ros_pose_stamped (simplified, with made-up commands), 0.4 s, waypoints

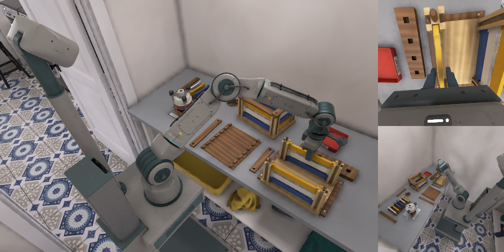R 538 -390 120, 0 0 -100, -100 -1 0, 25. Base. Camera -205 -549 975, 47 55 -69, 67 -73 -13
pose: {position: {x: 0.5375, y: -0.3896, z: 0.1204}, orientation: {x: -0.709, y: 0.705, z: 0.000, w: 0.001}}
gripper: {position: 0.0245}
base: {forward: 0.0000, left: 0.0000, turn_left: 0.000}

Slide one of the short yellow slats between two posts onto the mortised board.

pose: {position: {x: 0.5374, y: -0.3893, z: 0.2065}, orientation: {x: -0.713, y: 0.701, z: -0.001, w: 0.000}}
gripper: {position: 0.0259}
base: {forward: 0.0002, left: 0.0000, turn_left: 0.000}
